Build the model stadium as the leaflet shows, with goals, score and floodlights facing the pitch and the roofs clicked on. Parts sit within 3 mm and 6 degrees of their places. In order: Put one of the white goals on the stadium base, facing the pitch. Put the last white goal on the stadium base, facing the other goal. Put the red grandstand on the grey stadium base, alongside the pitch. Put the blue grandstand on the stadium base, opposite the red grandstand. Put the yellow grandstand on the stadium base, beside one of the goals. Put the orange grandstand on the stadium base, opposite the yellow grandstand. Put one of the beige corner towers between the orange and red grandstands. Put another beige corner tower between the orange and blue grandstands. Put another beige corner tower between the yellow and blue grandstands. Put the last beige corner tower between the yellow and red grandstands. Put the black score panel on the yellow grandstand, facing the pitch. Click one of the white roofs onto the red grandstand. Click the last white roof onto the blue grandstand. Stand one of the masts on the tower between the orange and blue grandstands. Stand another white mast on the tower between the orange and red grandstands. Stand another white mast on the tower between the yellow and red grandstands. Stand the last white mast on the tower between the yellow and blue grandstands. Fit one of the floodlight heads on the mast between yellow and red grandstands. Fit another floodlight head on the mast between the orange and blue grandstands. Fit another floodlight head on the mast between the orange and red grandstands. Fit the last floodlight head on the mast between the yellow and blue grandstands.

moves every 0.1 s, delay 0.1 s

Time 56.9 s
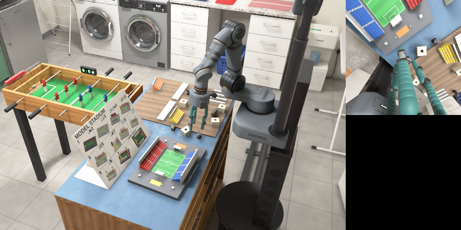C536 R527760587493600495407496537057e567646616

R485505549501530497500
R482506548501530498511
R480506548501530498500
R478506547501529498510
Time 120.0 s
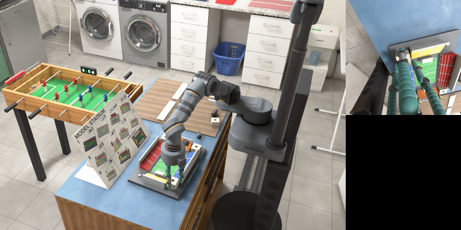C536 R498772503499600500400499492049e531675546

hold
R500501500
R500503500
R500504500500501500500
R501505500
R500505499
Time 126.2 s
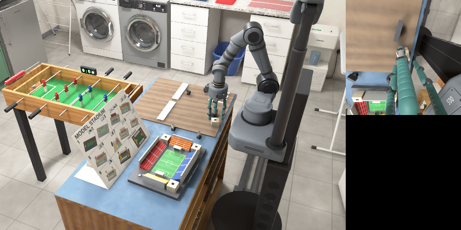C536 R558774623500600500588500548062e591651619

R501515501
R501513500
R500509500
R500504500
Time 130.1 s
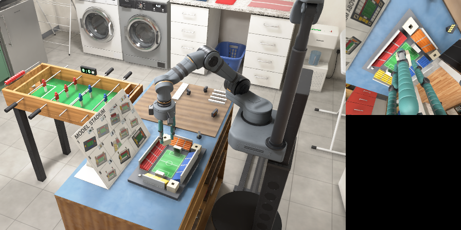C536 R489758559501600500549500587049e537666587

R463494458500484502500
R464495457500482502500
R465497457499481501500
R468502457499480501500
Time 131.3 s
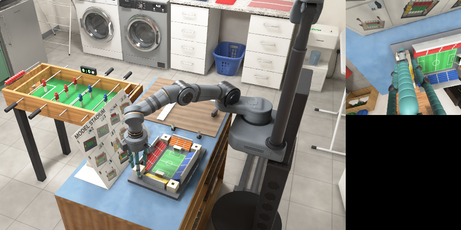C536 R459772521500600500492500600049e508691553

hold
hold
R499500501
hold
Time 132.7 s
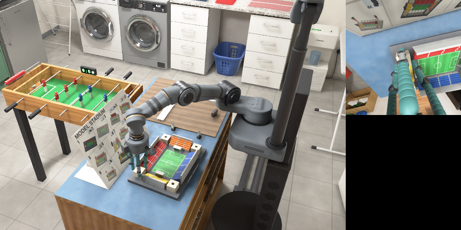C536 R459775522499600499492500600049e509693554

R500505500
R500505500
R499504500
hold
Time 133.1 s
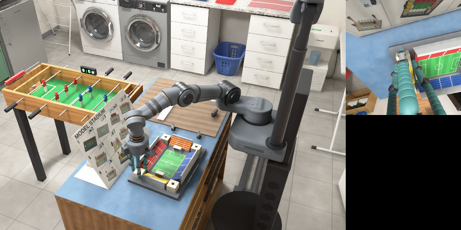C536 R459777522499600500492500600049e508694555

hold
R500500500
hold
hold
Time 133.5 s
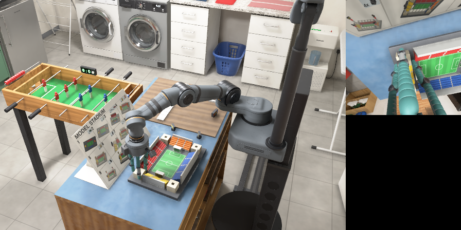C536 R459778522499600500492500600049e508694554

hold
R500500500500500500515
R500500500500500500510
hold
hold
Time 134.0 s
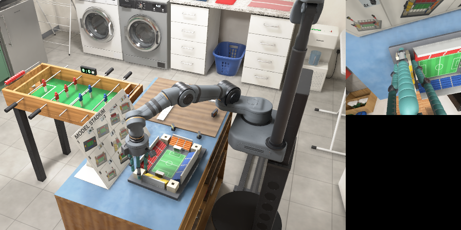C536 R459778522499600499492500600055e508694555

hold
hold
hold
hold
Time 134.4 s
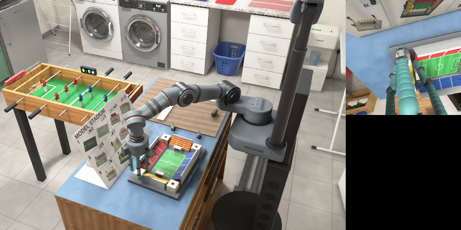C536 R459778522499600499492500600061e508694555

hold
R500495500
R500487500
R501477502500501500500
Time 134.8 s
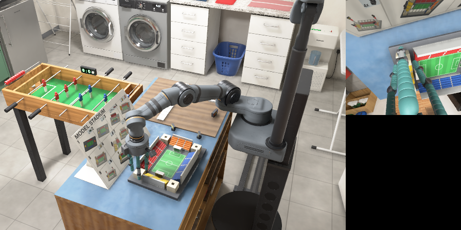C536 R459777522499600499492500600059e508693555

R504472507500504499497
R509474518500509499500
R515480530501513500495
R522488540501517500500
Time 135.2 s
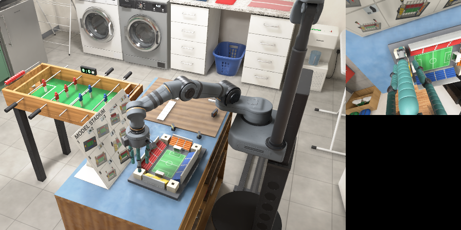C536 R461766525499600499498501600056e511686558

R526494545500519499500
R529498547500519499500
R530499546500517499496e529484539
R532500544500515499500
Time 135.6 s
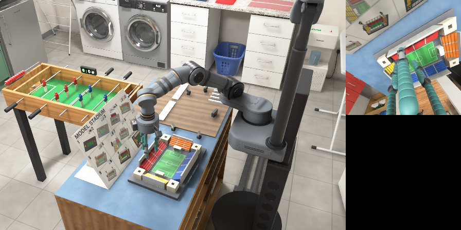C536 R472763544498600500525500597054e522676574

R533500544500514498497
R533501543500514498500
R533501543500513499500
R534501543500512499500
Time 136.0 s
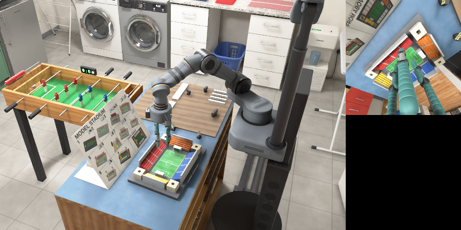C536 R486763563499600500545501589048e535669589

R535501543501511499500
R535502541501510499500
R535502541500510499496
R536501542500510499500
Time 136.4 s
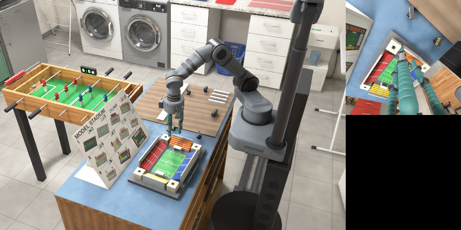C536 R501764581499600500560501580048e550662601

R536501542500510499496e532490522
R536502541500509499500e532492520
R536503540500509499500e532493518
R537502540501508499500
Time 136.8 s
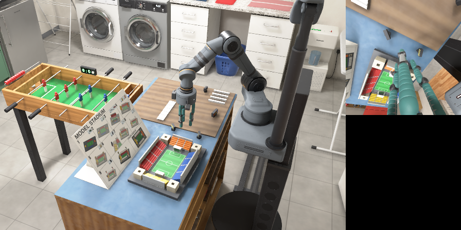C536 R516765599499600499571501571043e565657610

R537502540501508499500
R536503540500508499500
R536503540500509499497
R536503540500508499500
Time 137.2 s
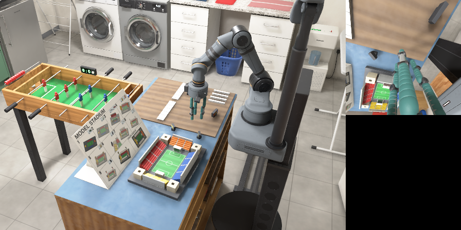C536 R532766616499600500579501561043e578654617

R537503540500508499496
R537505540501508499500
R535505539501508499500
R530507532501506499500
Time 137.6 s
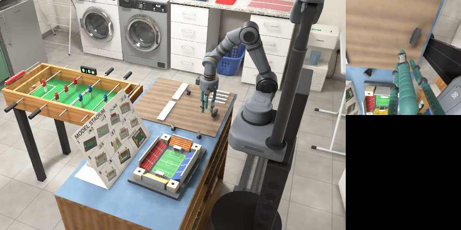C536 R548767633499600499586501551038e589652624

R523509524501505499500
R513509514
R505507506e496499505
R501504502
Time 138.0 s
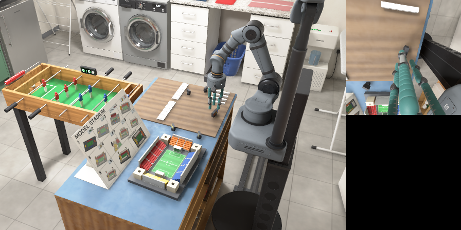C536 R559771644500600500589500545038e593652628

R499501501500500500500
R500500500
hold
hold
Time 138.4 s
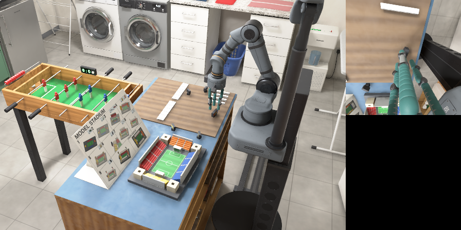C536 R559772644500600500590500545038e592652629

R500503500
R501506501
R501511501501500500500
R501515501
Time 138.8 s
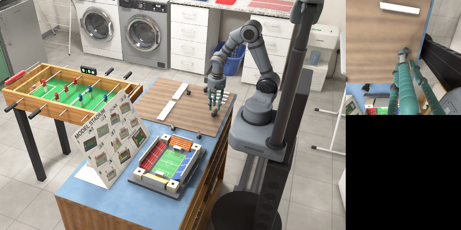C536 R559773644500600500589500545038e591652629

R500517501
R500516501
R500512500
R500507499
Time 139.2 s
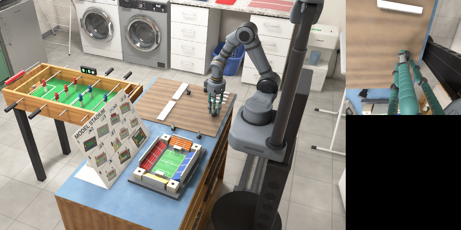C536 R559780645500600500589500545038e587656631

hold
R500501500
hold
R500500500500501500477
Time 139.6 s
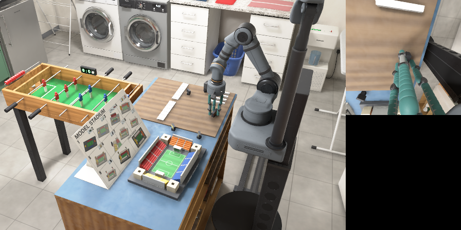C536 R559782645500600501589500545038e585657632

hold
hold
hold
hold
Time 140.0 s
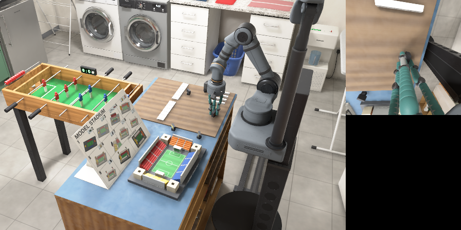C536 R559782645500600500590500544023e585657632

hold
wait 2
R500500500500500500490
hold
hold
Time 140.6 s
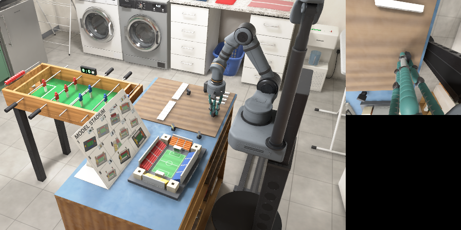C536 R559782645500600501590500544022e585657632

hold
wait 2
R499495499500499501500
R496489495500498501500
R491483485500496500500
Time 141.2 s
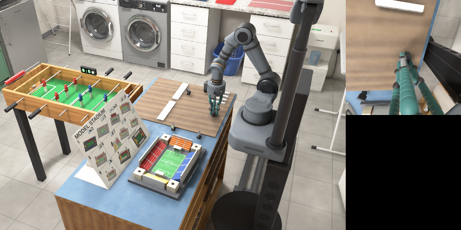C536 R559781645499600501590500544022e586656632

R484481475500494499500
R476483464500491499500
R471487457500489500500
R469489454499489500500
